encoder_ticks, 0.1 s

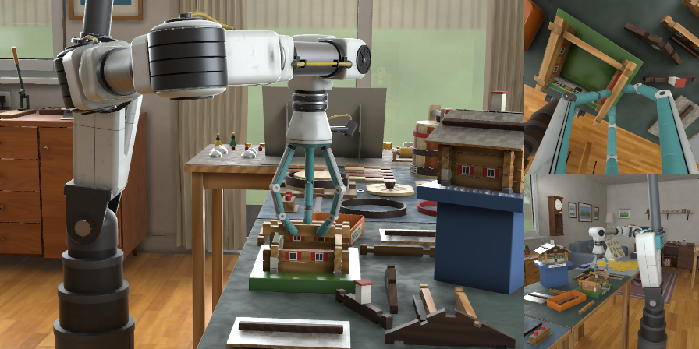R joints 110 60 -99 119 -84 89 -30, 433 -207 103, 0 -1 -100, -4 -100 1, 27, tips 0 -8 200, 22 13 199, -22 13 199. Torso joints 252. Base. Camera 432 -1605 425, -5 99 -16, 100 6 1
3297,2735,923,3401,1092,3065,1711,27,0,-8,200,22,13,199,-22,13,199,252,0,0,2048

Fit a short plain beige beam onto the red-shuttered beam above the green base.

3283,2730,923,3400,1084,3054,1713,12,0,0,197,20,7,198,-19,8,198,254,0,0,2048
